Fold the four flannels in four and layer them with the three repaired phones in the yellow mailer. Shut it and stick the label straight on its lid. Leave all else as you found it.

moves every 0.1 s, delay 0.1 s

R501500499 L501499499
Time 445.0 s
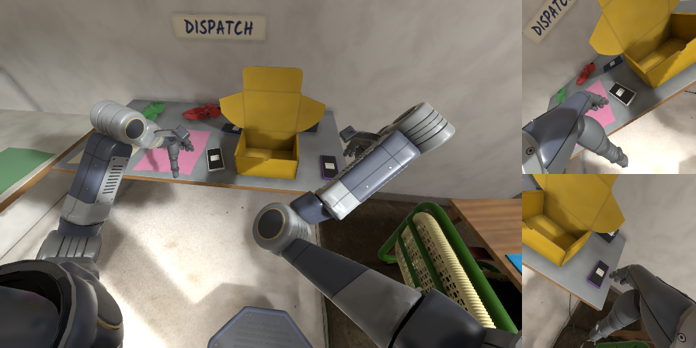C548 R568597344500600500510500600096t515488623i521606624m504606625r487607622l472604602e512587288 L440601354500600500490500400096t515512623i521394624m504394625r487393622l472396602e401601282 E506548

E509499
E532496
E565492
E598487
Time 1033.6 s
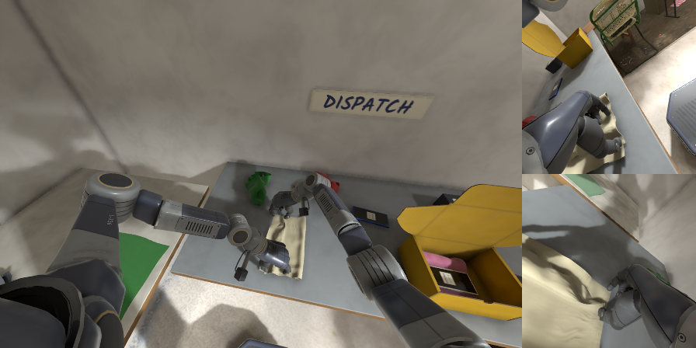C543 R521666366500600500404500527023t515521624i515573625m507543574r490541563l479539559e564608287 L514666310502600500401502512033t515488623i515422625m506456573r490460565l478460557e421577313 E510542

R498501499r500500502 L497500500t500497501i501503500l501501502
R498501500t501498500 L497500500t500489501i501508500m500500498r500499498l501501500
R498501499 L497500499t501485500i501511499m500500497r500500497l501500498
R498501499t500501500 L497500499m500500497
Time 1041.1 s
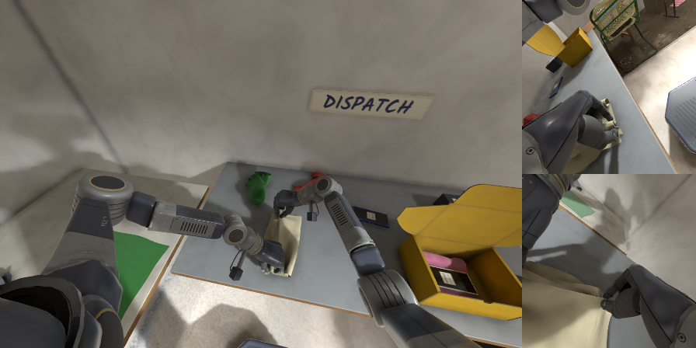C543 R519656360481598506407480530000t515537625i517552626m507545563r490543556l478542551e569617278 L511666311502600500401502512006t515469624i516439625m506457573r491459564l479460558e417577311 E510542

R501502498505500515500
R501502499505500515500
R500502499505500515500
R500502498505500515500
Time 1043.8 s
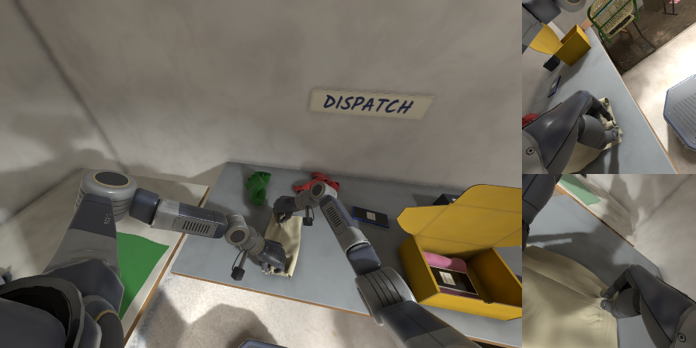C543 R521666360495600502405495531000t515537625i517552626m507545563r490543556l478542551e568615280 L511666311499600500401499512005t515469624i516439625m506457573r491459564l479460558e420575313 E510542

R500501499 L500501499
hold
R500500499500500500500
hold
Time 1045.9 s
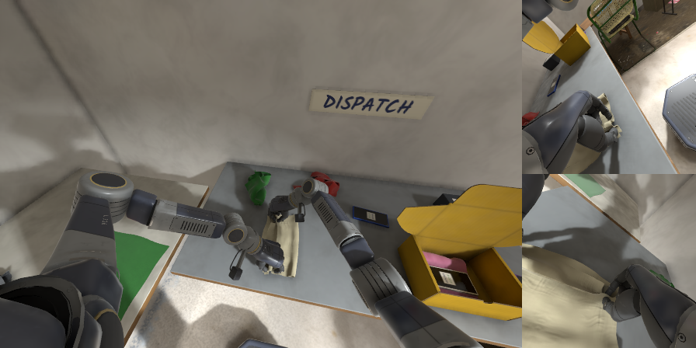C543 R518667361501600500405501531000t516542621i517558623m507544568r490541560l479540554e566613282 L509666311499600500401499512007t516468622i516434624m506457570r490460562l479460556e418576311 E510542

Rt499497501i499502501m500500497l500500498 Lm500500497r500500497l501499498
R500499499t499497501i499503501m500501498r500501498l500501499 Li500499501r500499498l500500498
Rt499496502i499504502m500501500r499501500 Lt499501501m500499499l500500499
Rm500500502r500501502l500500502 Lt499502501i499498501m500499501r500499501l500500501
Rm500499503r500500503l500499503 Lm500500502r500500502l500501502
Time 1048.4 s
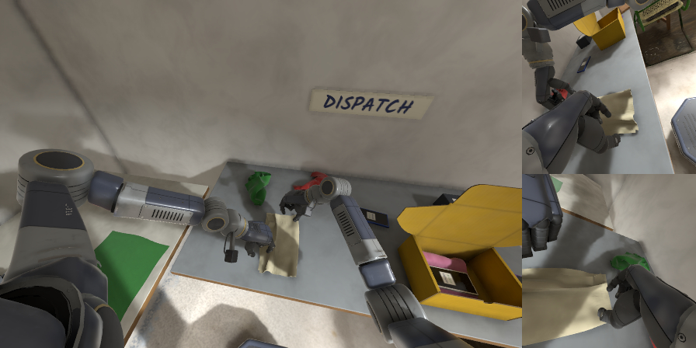C543 R530651355494600494426499567021t515521624i515572626m506543574r490541566l479539560e573621272 L501649319502600493403500474021t515479625i515428625m507456574r490459566l479461559e409559307 E510542

R517494490498514502500 L493493513498486499500e495493496
R517495490498514503500 L493494515498485499500e495496496
R518495489498514503500 L493494517498485499500e493500495
R518496488498514503500 L494494518498486499500e495503496
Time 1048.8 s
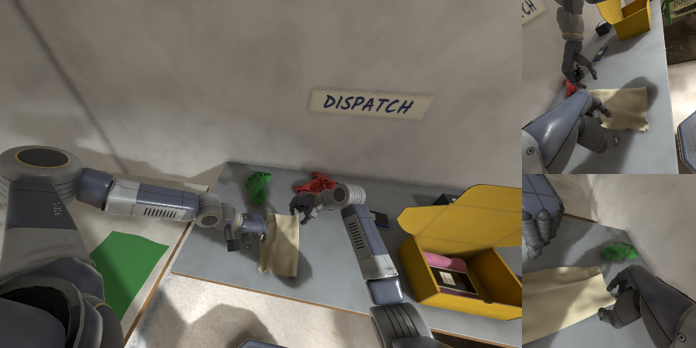C543 R537648351488599493442498582021t515521624i515572626m506543574r490541566l479539560e574625265 L497647326506599491411501453021t515479625i515428625m507456574r490459566l479461559e406556305 E510542

R518497488498514503500 L494495518498486499500
R518497489498513502500 L495496518499487499500
R516498490498512502500 L496497516499488499500
R513499491498510502500 L496498513499490500500
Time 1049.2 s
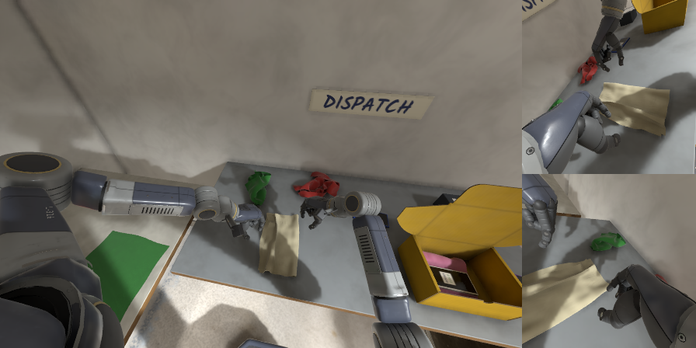C543 R545647346483598494460499592021t515521624i515572626m506543574r490541566l479539560e573629257 L495645334509599489423500436021t515479625i515428625m507456574r490459566l479461559e403558303 E510542

R510499492499507501500 L497499510499493500500
R507499495500504501500 L499499506500496499500
L500499502
L500499499500500500500
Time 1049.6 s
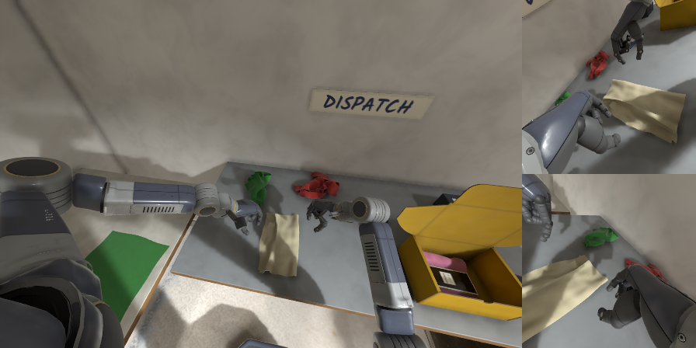C543 R548647344480598494469499595021t515521624i515572626m506543574r490541566l479539560e572631253 L494644338512599489429501429021t515479625i515428625m507456574r490459566l479461559e402560302 E510542

L500500499
hold
hold
R497502501500501500500 L504502503500498500500
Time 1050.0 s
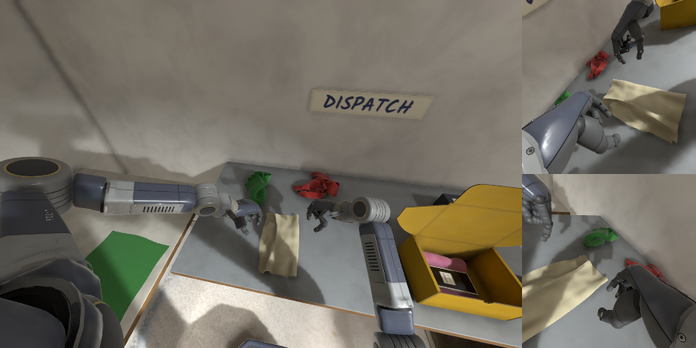C543 R548647344480598494469499595021t515521624i515572626m506543574r490541566l479539560e572630253 L494644338511599489429500429021t515479625i515428625m507456574r490459566l479461559e403560303 E510542

R494505504500502500500 L509506508500495500500
R492509507499502500500 L513510513500493500500
R491510510500503500500 L516512516500492499500e516520511
R489511510500504500500 L517513517499491499500e517519511
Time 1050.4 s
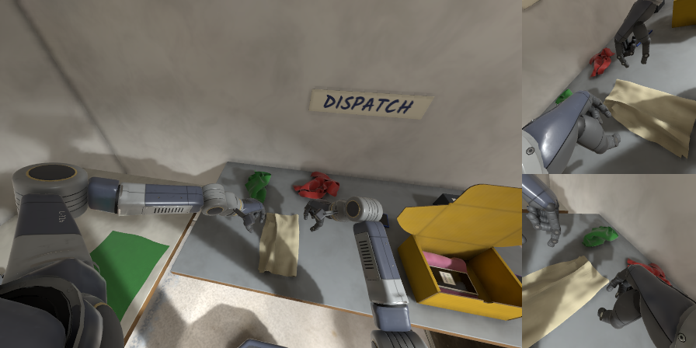C543 R545650347480598494473500596021t515521624i515572626m506543574r490541566l479539560e571630255 L499649344513599489436500423021t515479625i515428625m507456574r490459566l479461559e407567306 E510542

R489511509500504501500 L517513517500491499500e518520510
R489510509500503501500 L516513517500491500500e519521509
R490510509500503500500 L516513517500491500500e520521508
R489511509500504500500 L517513518500491499500e522519508
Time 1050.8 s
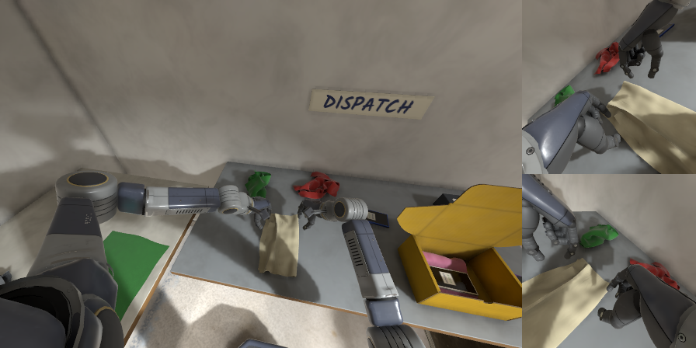C543 R540656352479598494478501597021t515521624i515572626m506543574r490541566l479539560e570630257 L506655352515598490447499415021t515479625i515428625m507456574r490459566l479461559e415575310 E510542

R490510509500504501500 L516512517500492499500
R491508507501503501500 L513510514500493499500
R493506505501502500500 L510507510500494500500
R496504502 L505503505
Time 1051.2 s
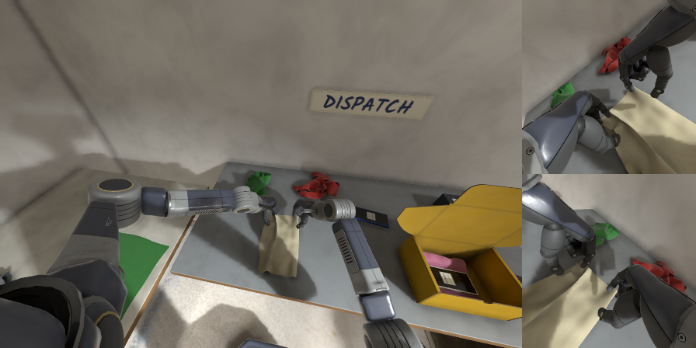C543 R536659355477597496482500598021t515521624i515572626m506543574r490541566l479539560e569629258 L511659358517598491456499410021t515479625i515428625m507456574r490459566l479461559e421580312 E510542

hold
hold
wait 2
R501503499 L501504499
R501508499 L501508499
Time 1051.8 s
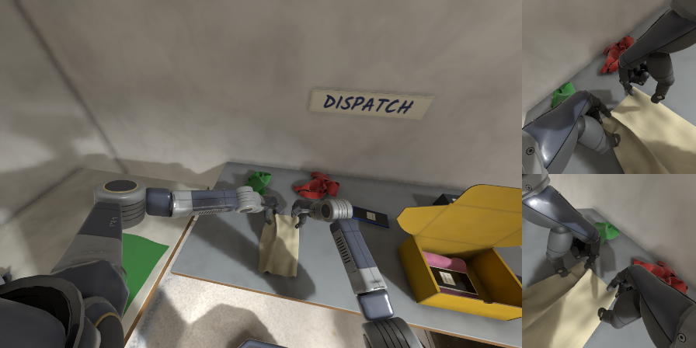C543 R535660356478597496482500598021t515521624i515572626m506543574r490541566l479539560e569629258 L512660359517598491458499409021t515479625i515428625m507456574r490459566l479461559e424582313 E510542

R500510499 L500510498
R500510499 L499510498
R500509499 L499510499501500499500
R500508499 L500509499
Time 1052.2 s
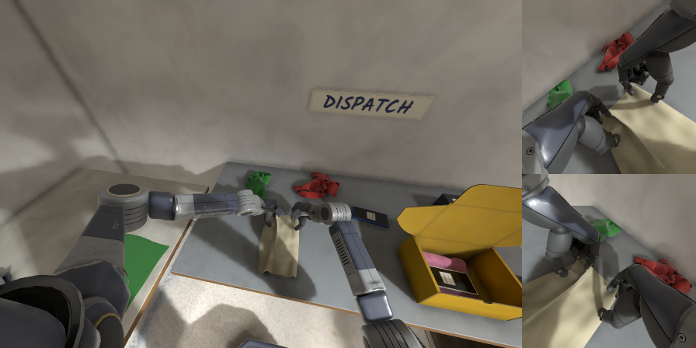C543 R536664356478597496482500598021t515521624i515572626m506543574r490541566l479539560e568630257 L512664359517598491458499409021t515479625i515428625m507456574r490459566l479461559e424585312 E510542

R500505499 L500505498
R500502499
hold
hold
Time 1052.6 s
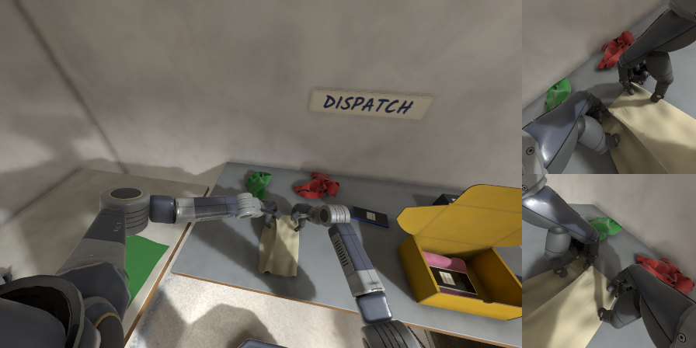C542 R536666356478597496482500598021t515521624i515572625m506543574r490541566l479539560e568630257 L512666359518598492458500409021t515478625i515428625m507456574r490459566l479461559e424587312 E510542

Rt500506500i500495500 Lt500494500i500505500
hold
Ri500495500 Li500505500
Rt500505500i500494500 Lt500494500i500505500
Rt500504500i500494500 Lt500494500i500505500
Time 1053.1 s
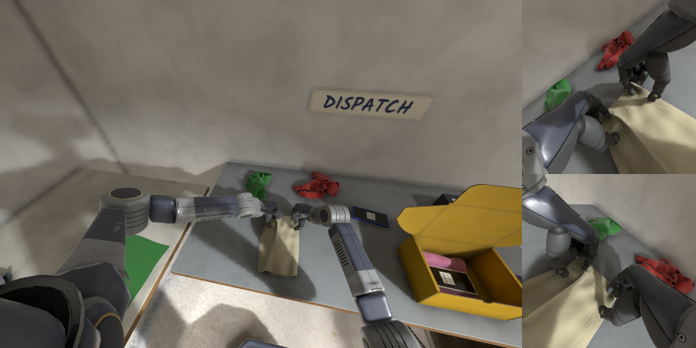C542 R536666356478597497482499598014t515527624i515568626m506543574r490541566l479539560e568630257 L512666359518598492458500409015t515474625i515432625m507456574r490459566l479461559e424587312 E510542

Rt500504500i500494500 Li501506500
Rt500504500i500493500 Lt500494499i501506500
Rt500504500i501493500 Lt500493499i501506500
Rt500504500i501492499 Li500506500
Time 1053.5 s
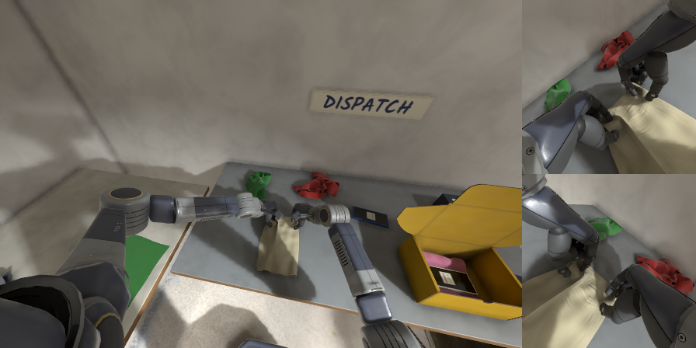C542 R536666356478597497482499598008t515531624i515564626m506543574r490541566l479539560e568630257 L513666359518598492458500409009t516471625i516437626m507456574r490459566l479461559e424587312 E510542

Rt500505500i501492499 Lt499495500i500506500
Rt500505500i501492499 Lt499496500i501507500
Rt500505500 Lt499495500i501508499
Rt499506500i501493499 Lt499494500i501508499
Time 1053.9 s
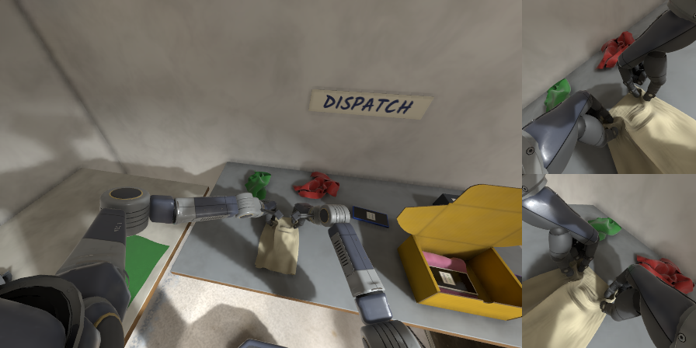C542 R536666356477597497482499598000t516535625i516557626m506543574r490541566l479539560e568630257 L513666359518598492457500409001t516466625i516442626m507456574r490459566l479461559e424587312 E510542

Rt499506500i501493499 Lt499494499i501508498
Rt499507499i501493498 Lt499497499i501505499
Rt499505499 Lt500492497i502509497r500500499
Rt500510497i501492498m500500499r500500499l500500499 Lt500488496i502513496m500500497r500500497l500500497
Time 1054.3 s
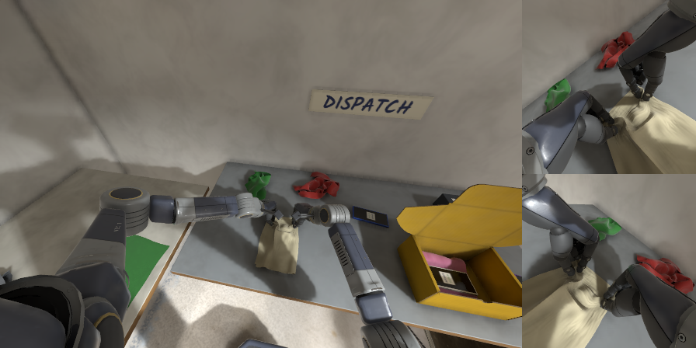C542 R536666356478597496482500598000t516537626i517554626m506543574r490541566l479539560e568630258 L513666359518598492458500409000t516464625i516445626m507456574r490459566l479461559e424587312 E510542

Rt500515495i502489496m500500497r500500497l500500497 Lt500486496i502514495l501500497
Rt500517495i502488496l501500497 Lm500500497r500500497
Rm500500497r500500497 Lm500500497r500500497l501499498
Rm500500497r500500497l501501498 Lm500500497l500500498
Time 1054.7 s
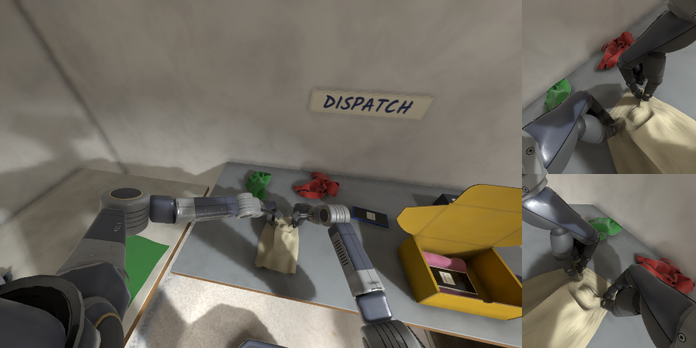C542 R535666356477597496482500598000t516538626i517553626m506543572r490541563l479539557e568630258 L513666359518598492457500409000t517462625i516446626m507456571r490460563l479461557e424587312 E510542

Rm500500497l501501498 Lm500500497r500500497l500500498
Rm500500497r500500497l500500498 Lm500500497r500500497l500500498
Rm500500497r500500497l500500498 Lm500500497l500499498
Rm500500497l500500498 Lm500500497r500499497l500499498
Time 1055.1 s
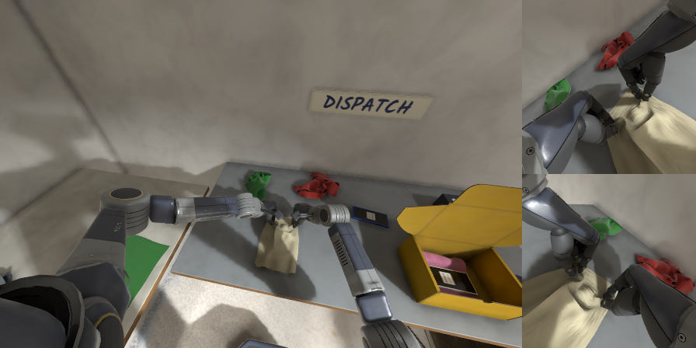C542 R535666356477597496482500598000t516538626i517553626m507543568r490541560l479540555e568630258 L513666359518598492457500409000t517462625i516446626m507456567r491460560l479460554e424587312 E510542

Rm500500497r500501497l500501498 Lm500500497l500499498
Rm500500497l500501498 Lm500499498
R501500498m500501498 L499499499m500499498r499499498l500499499
R501494498501500500500m500501498r499501499l500501499 L499494499l500499499
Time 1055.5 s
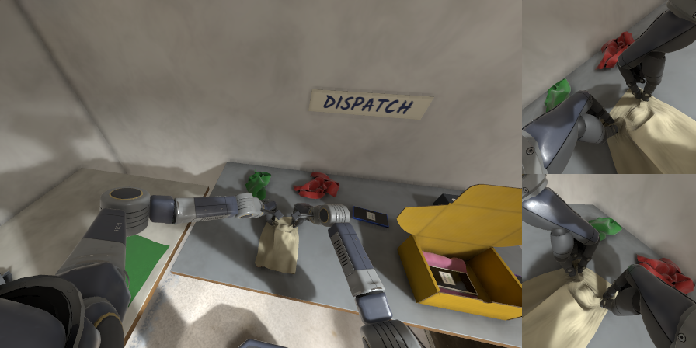C542 R535666356477597496482500598000t516538626i517553626m507543564r491541557l479541552e568630258 L513666359518598492457500410000t517462625i516446626m507456564r491459557l479459552e424587312 E510542

R501488498m500501499l500501499 L499488499501500500500r499499499e497491502
R500483497502500499500m500501499r499501499 L499482497502500500500r500499499
R500479497r500501499e505499502 L499479496502500500500
R500479496502500500500e505498503 L499479497502500500500
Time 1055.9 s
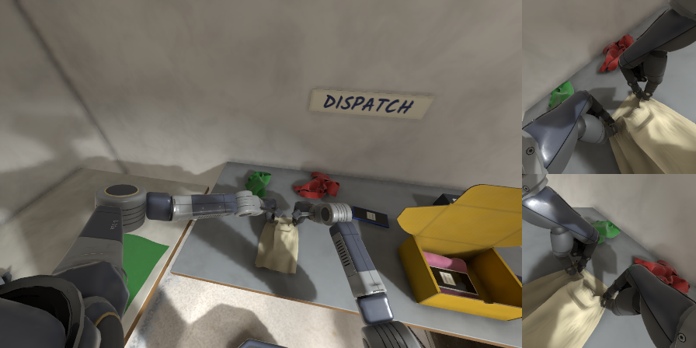C543 R535660355478598498482498598000t515539626i517553626m507545563r490542556l478542551e569630257 L512660358518598494457502410000t517462625i516446626m507455563r490458556l478458551e422583311 E510542

R500480497 L499480497r500499500
R499481497501500500500 L500480497501500500500
R500481498 L500481498502500500500
R500484498501500500500 L500484498
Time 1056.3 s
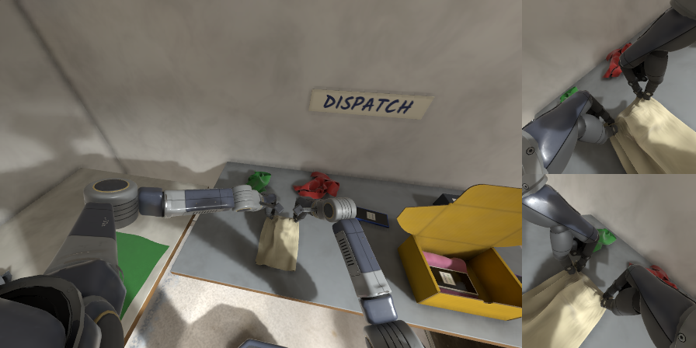C543 R535652354478598500482496598000t515539626i517553626m507545563r490543556l478542551e570629258 L512652358518598496458504410000t517462625i516446626m507455563r490457556l478458551e419579311 E510542

R500489498 L499490498
L500495498
Le501498501
hold
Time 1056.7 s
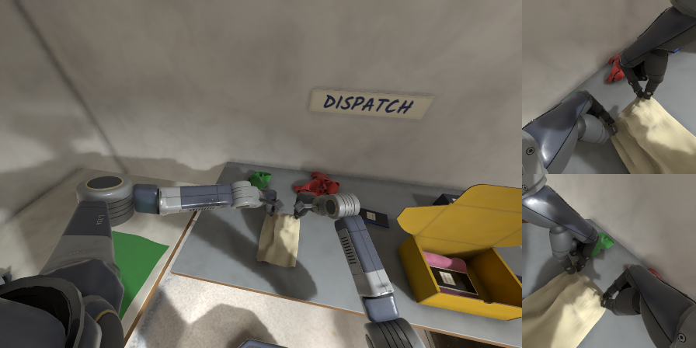C543 R535648354478598501482495598000t515539626i517553626m507545563r490543556l478542551e570629258 L512648358518598497458505410000t517462625i516446626m507455563r490457556l478458551e419578312 E510542

L500500499
hold
R500496499501500499500 L500497499501500499500
R500491499502500499500 L500491499
R500484499502500500500 L500484499502500500500e498491501
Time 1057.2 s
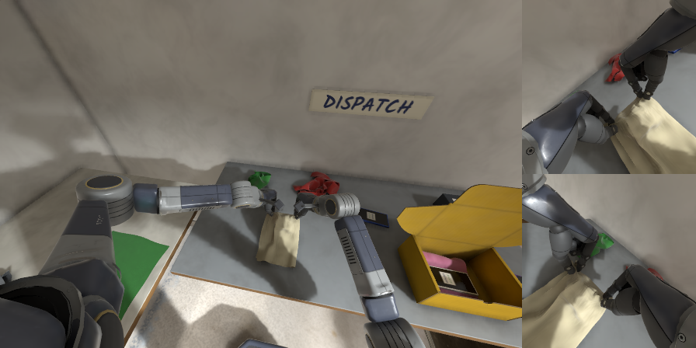C543 R536648354479598501483495598000t515539626i517553626m507545563r490543556l478542551e570629258 L512648358518598497457505410000t517462625i516446626m507455563r490457556l478458551e418578311 E510542

R501479500503500500500 L500479500503500500500e499488502
R501475501504500499500 L500476501503500499500e497488501
R501474502503500499500 L500474503503500499500e498488501
R500474503503500500500 L501474503504500499500e499488501
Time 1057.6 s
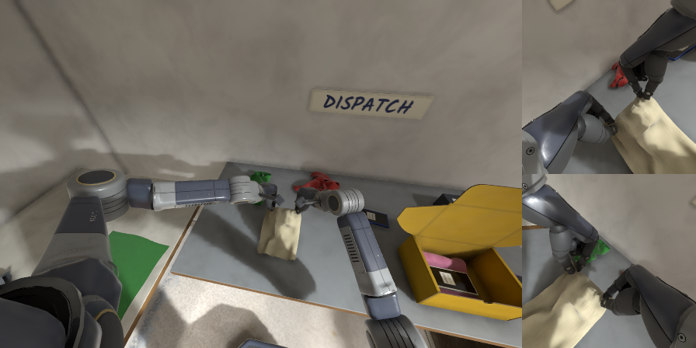C543 R536639355480598506483491598000t515539626i517553626m507545563r490543556l478542551e570628260 L512639358519598501458509410000t517462625i516446626m507455563r490457556l478458551e417573312 E510542

R501475504503500500500 L501476503504500500500e499488501
R501476505504500499500 L501476504504500500500e499488501
R501477506504500499500 L502477506503500499500e499488501
R502478507504500499500 L502477508503500499500
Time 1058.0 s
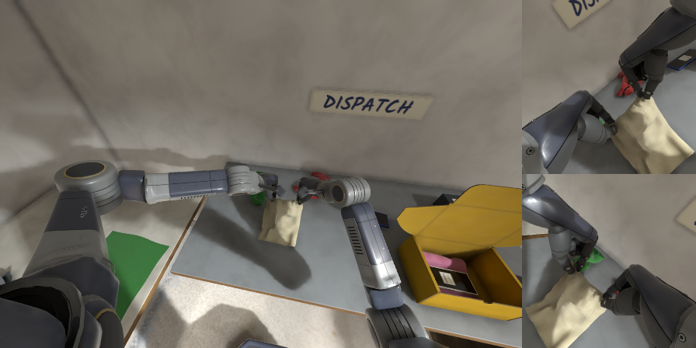C543 R536628357480597511483486597000t515539626i517553626m507545563r490543556l478542551e572625265 L512628361520598507458514411000t517462625i516446626m507455563r490457556l478458551e416568312 E510542

R502478510504500500500 L502478510504500499500
R503478512504500500500 L503479512504500499500
R503480514503500499500 L503480514504500500500
R503483513503500499500 L503483513503500500500
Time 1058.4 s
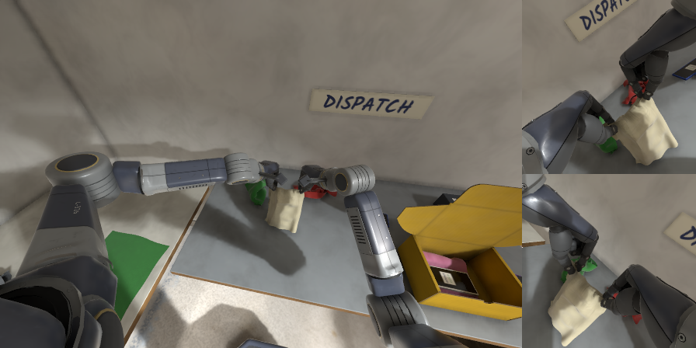C543 R537619362481597516482481596000t515539626i517553626m507545563r490543556l478542551e573621270 L513619366521597512458520411000t517462625i516446626m507455563r490457556l478458551e416563312 E510542

R502487510503500500500 L502487510503500499500e504492502
R501492506 L501491506e502494501
hold
hold
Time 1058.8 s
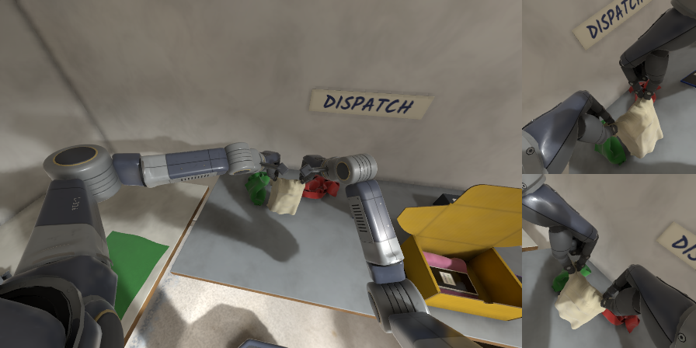C543 R538613367482596519482477596000t515539626i517553626m507545563r490543556l478542551e574618275 L514613371522596515458523412000t517462625i516446626m507455563r490457556l478458551e418560313 E510542

hold
hold
hold
hold
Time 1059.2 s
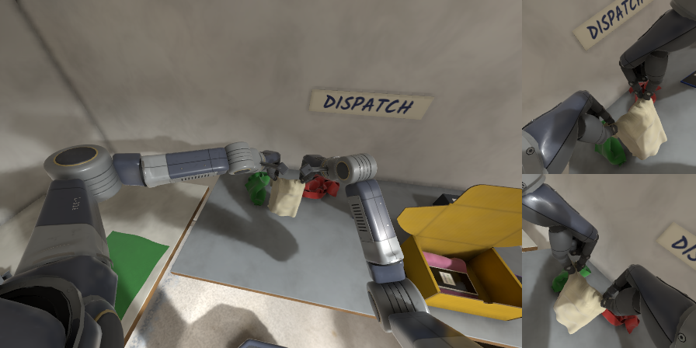C543 R538613367482596519482477596000t515539626i517553626m507545563r490543556l478542551e574618275 L514613371522596515458523412000t517462625i516446626m507455563r490457556l478458551e418560313 E510542

hold
hold
hold
hold
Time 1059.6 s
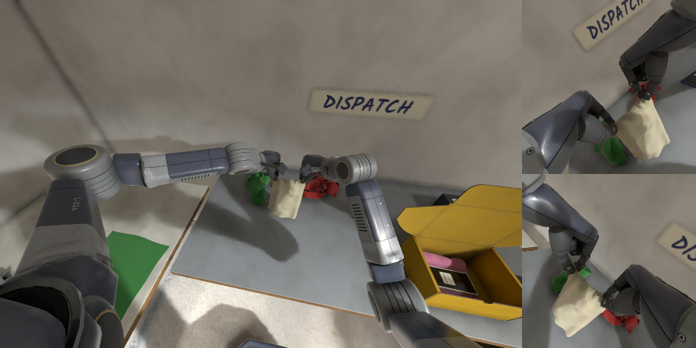C543 R538613367482596519482477596000t515539626i517553626m507545563r490543556l478542551e574618275 L514613371522596515458523412000t517462625i516446626m507455563r490457556l478458551e418560313 E510542

hold
hold
hold
hold
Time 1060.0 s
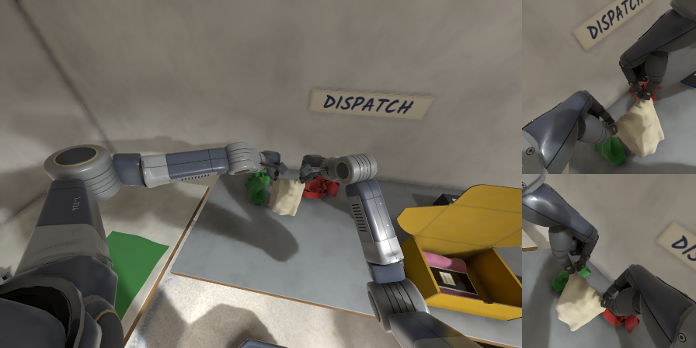C543 R538613367482596519482477596000t515539626i517553626m507545563r490543556l478542551e574618275 L514613371522596515458523412000t517462625i516446626m507455563r490457556l478458551e418560313 E510542

hold
hold
hold
hold
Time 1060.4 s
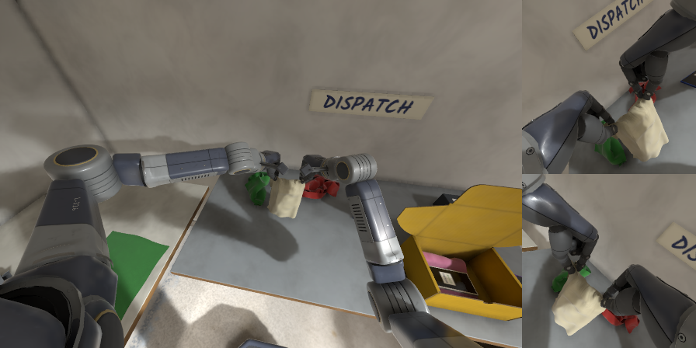C543 R538613367482596519482477596000t515539626i517553626m507545563r490543556l478542551e574618275 L514613371522596515458523412000t517462625i516446626m507455563r490457556l478458551e418560313 E510542

hold
hold
hold
hold
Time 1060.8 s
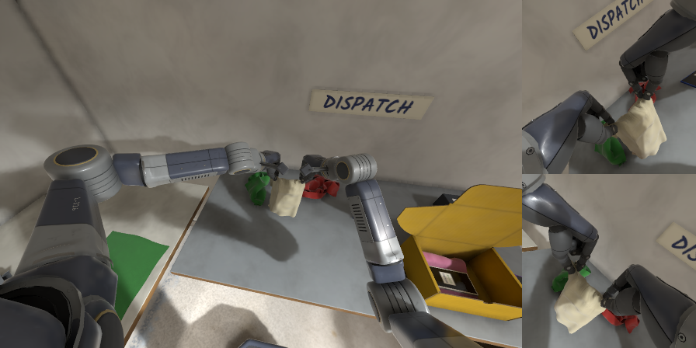C543 R538613367482596519482477596000t515539626i517553626m507545563r490543556l478542551e574618275 L514613371522596515458523412000t517462625i516446626m507455563r490457556l478458551e418560313 E510542

hold
hold
hold
hold
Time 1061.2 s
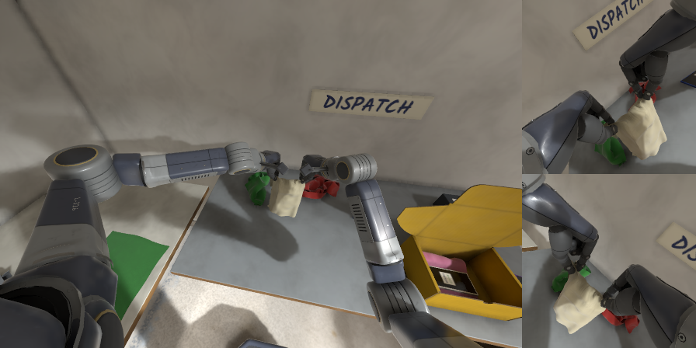C543 R538613367482596519482477596000t515539626i517553626m507545563r490543556l478542551e574618275 L514613371522596515458523412000t517462625i516446626m507455563r490457556l478458551e418560313 E510542

hold
R500502497 L500502498
R500505495 L500505496
R499508494 L499509493499500500500
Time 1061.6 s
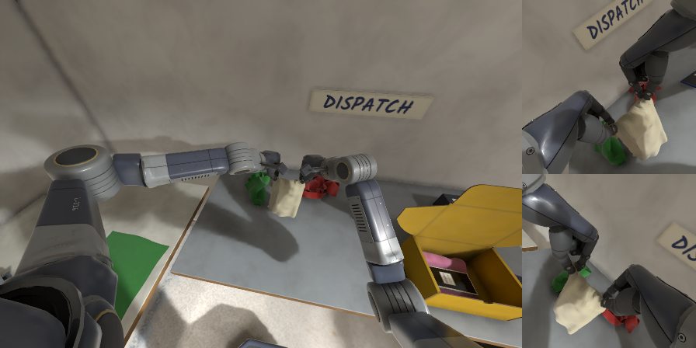C543 R538614367482596519482477596000t515539626i517553626m507545563r490543556l478542551e574619274 L514614370522596515458523412000t517462625i516446626m507455563r490457556l478458551e417561313 E510542

R498511492499500500500 L498511491
R498512489 L498512489
R498512487499500500500 L498512487499500501500
R498511484499500500500 L498510484
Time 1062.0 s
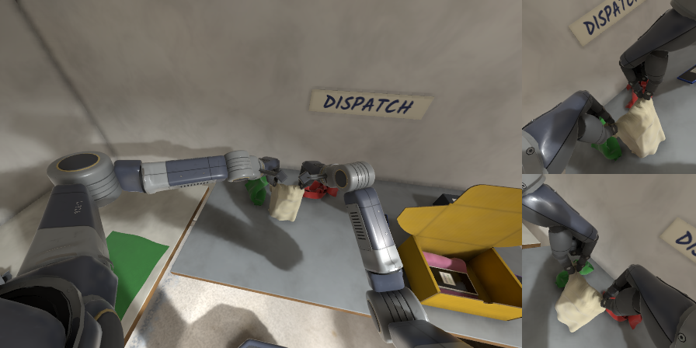C543 R537619363482597518482478596000t515539626i517553626m507545563r490543556l478542551e573622269 L513619367522597514458522412000t517462625i516446626m507455563r490457556l478458551e416565312 E510542

R497509482499500500500 L497509482499500500500e495504497
R497508480498500500500 L496508480498500500500
R497507479 L496507479
R496507479499500500500 L497508478499500500500
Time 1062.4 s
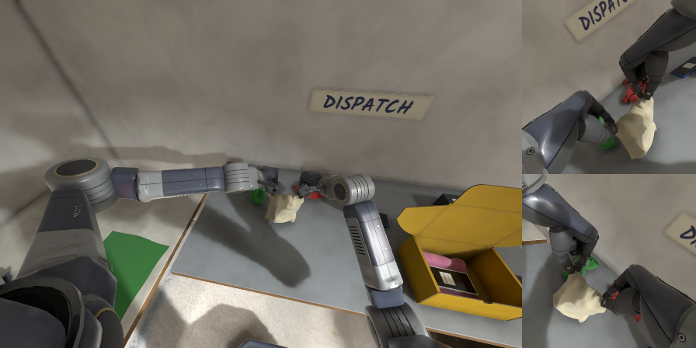C543 R536623355482597516482480596000t515539626i517553626m507545563r490543556l478542551e571627263 L512623359521597512458520412000t517462625i516446626m507455563r490457556l478458551e413568310 E510542

R496508479498500501500 L496508479498500501500
R496508479 L496508480
R497508480499500500500 L497508480499500500500e495507496
R497509480499500500500 L497509480499500500500e495507496
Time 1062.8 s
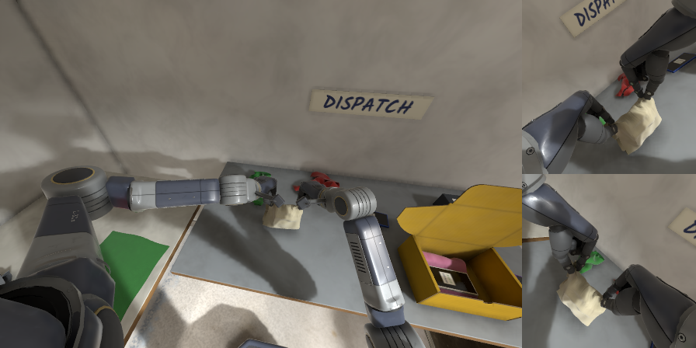C543 R534627348481597515483482597000t515539626i517553626m507545563r490543556l478542551e570630257 L510626351520597510458518411000t517462625i516446626m507455563r490457556l478458551e411570309 E510542

R497510480498500500500 L497509480e496508496
R497510480 L497509480498500500500e496507496
R496509480499500500500 L496509480e495508495
R496510481499500500500 L496510480499500501500e497508496
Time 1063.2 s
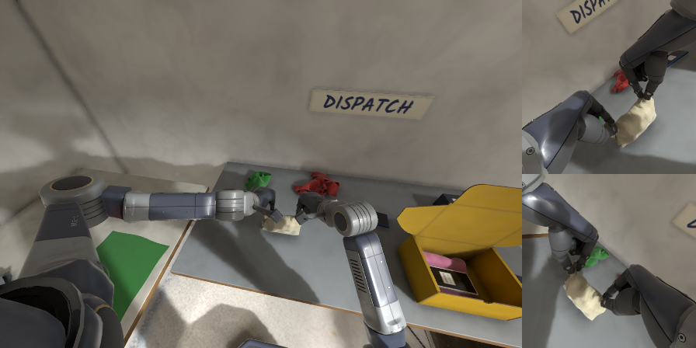C543 R533631339481597513483484597000t515539626i517553626m507545563r490543556l478542551e567633249 L509630343521597509458517411000t517462625i516446626m507455563r490457556l478458551e409574307 E510542

R497510481498499500500 L497510481499500501500
R497510481 L497510481
R497510481499500501500 L497510481499500500500
R497510481 L497510480498500500500
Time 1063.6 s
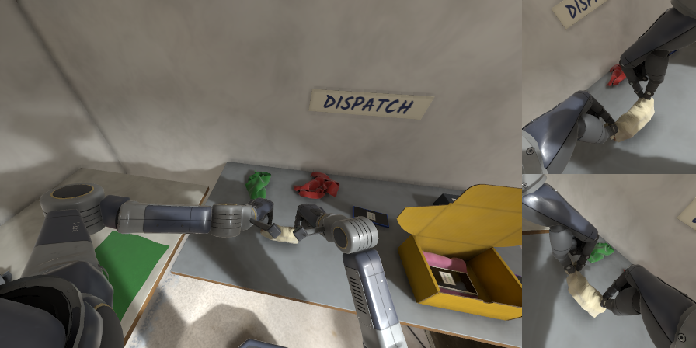C543 R531636330481597511482486597000t515539626i517553626m507545563r490543556l478542551e562636237 L507636334520598507458515410000t517462625i516446626m507455563r490457556l478458551e407580304 E510542

R497510481499500500500 L497510481
R497510481498500500500 L497510482499500501500e498508496
R497509483 L497509483499500501500e500506497
R497508485499500500500 L498508485e498507496
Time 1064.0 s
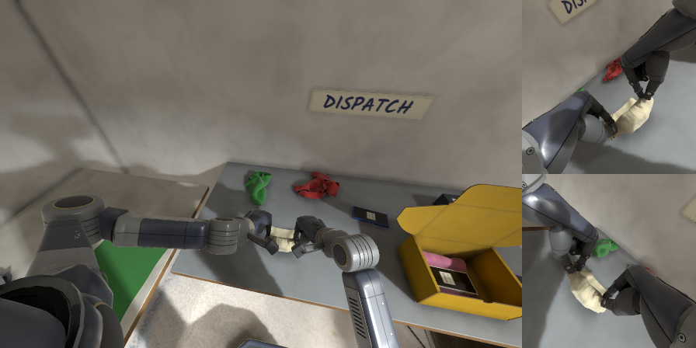C542 R530640323480598509482487598000t515539626i517553626m507545563r490543556l478542551e559636230 L506640327520598505458513410000t517462625i516446626m507455563r490457556l478458551e406583302 E510542

R498507487499500500500 L498507487499500500500e498507495
R499506489 L498506490e498505496
R499504492 L499504492
hold
